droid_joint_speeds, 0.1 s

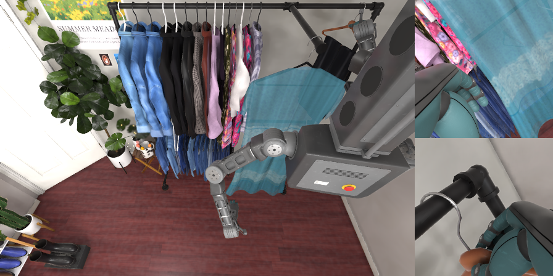R joints 95 5 -37 51 0 -76 109, 810 -166 1844, 88 29 -38, 34 -93 9, 14, tips 16 32 124, 22 62 126, 6 60 125, -10 43 56. L joints -14 51 -113 79 -78 -97 155, -60 351 995, 37 0 -93, -93 0 -37, 52, tips 15 -13 124, 21 -80 125, 4 -80 125, -13 -81 122. Torso joints 743. Base. Camera -536 429 2285, 63 13 -77, 19 -98 -1

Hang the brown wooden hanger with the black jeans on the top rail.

[-0.01, 0.01, 0.00, 0.02, 0.00, -0.01, 0.00, 1.00, 0.000, 0.000, 0.000, 0.000, 0.000, 0.000, 0.000, 0.000, 0.000, 0.000, 0.000, 0.000, -0.01, -0.01, 0.00, 0.00, 0.00, 0.00, 0.00, 0.46, 0.000, 0.000, 0.000, 0.000, 0.000, 0.000, 0.000, 0.000, 0.000, 0.000, 0.000, 0.000, -0.001, 0.000, 0.000, 0.00]
